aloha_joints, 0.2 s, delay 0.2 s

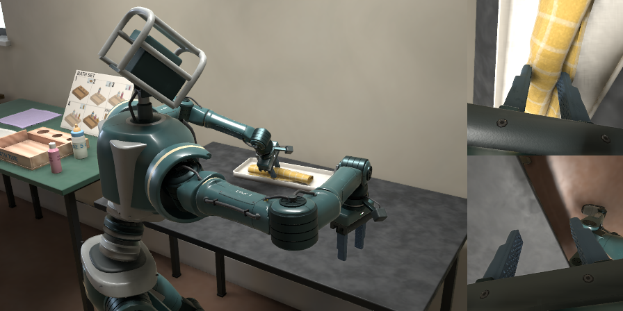R joints 112 76 -112 111 -86 87 -73, 400 -371 921, 0 0 -100, -95 -31 0, 60. L joints 82 47 -102 87 -133 68 2, 598 335 814, 47 34 -81, -66 -48 -58, 32. Torso joints 339. Base. Camera -308 -1237 1620, 39 84 -38, 90 -44 -3
[1.433, 0.812, -1.783, 1.526, -2.317, 1.195, 0.029, 0.29, 1.948, 1.322, -1.952, 1.945, -1.497, 1.521, -1.277, 0.54, 0.339, 0.000, 0.000, 0.000]

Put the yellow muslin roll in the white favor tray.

[1.574, 0.984, -1.718, 1.773, -2.010, 1.379, -0.081, 0.78, 1.946, 1.321, -1.953, 1.946, -1.498, 1.518, -1.276, 0.54, 0.340, 0.000, 0.000, 0.000]
